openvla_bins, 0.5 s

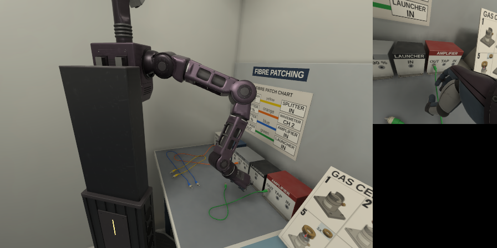R 236 262 749, 10 68 73, 95 16 -28, 13, tips 14 22 90, 14 58 91, 6 36 62, -9 34 55, -18 33 50. Base. Camera 576, 1 -94 -34

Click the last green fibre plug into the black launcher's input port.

105 131 154 129 66 98 41 128 128 128 128 128 128 128 128 128 128 128 128 128 128 128 128 128 128
